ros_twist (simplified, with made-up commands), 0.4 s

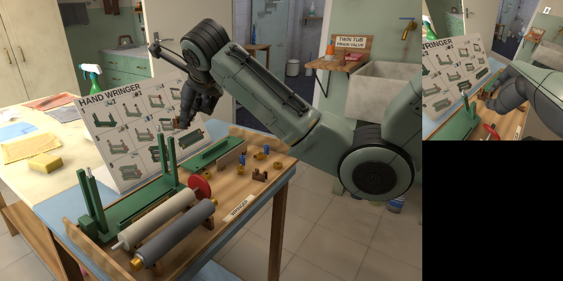R 476 -455 1008, 34 -22 -91, -54 -84 0, 8, tips 19 36 148, 21 73 150, 8 54 76, -13 51 68. Base. Camera 540 224 1282, -16 -88 -45, -98 20 -4

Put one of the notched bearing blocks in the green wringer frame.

twist: {linear: {x: 0.109, y: -0.018, z: -0.017}, angular: {x: -0.01, y: 0.00, z: -0.71}}
gripper: {position: 0.000}
thumb: {thumb_x: 0.000, thumb_y: 0.000, thumb_z: 0.000}
index: {index_x: 0.000, index_y: 0.000, index_z: 0.000}
middle: {middle_x: 0.000, middle_y: 0.000, middle_z: 0.000}
ring: {ring_x: 0.000, ring_y: 0.000, ring_z: 0.000}
cmd_vel: {linear: {x: 0.000, y: 0.000}, angular: {z: 0.000}}
